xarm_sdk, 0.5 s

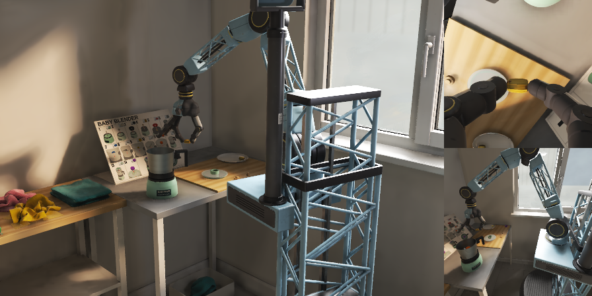R 668 134 211, 0 -1 -100, 78 63 0, 25, tips 0 -26 175, 30 122 160, 0 22 178, -30 121 160. Base. Camera -1301 1128 776, 83 -49 -27, -51 -86 0
arm.set_servo_cartesian([668.0, 134.1, 210.5, -179.8, 0.6, 128.8])
arm.set_gripper_position(139)
arm.move_thumb(0.0, -25.9, 175.1)
arm.move_index(30.3, 121.6, 159.9)
arm.move_middle(0.0, 22.3, 177.9)
arm.move_ring(-30.3, 121.2, 160.2)
base.move(0.0, 0.0, 0.0)

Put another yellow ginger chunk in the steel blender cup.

arm.set_servo_cartesian([617.8, 251.9, 250.3, -179.6, 0.3, 120.7])
arm.set_gripper_position(127)
arm.move_thumb(0.0, -25.4, 175.0)
arm.move_index(30.3, 121.7, 159.9)
arm.move_middle(0.0, 21.4, 177.0)
arm.move_ring(-30.3, 121.6, 160.0)
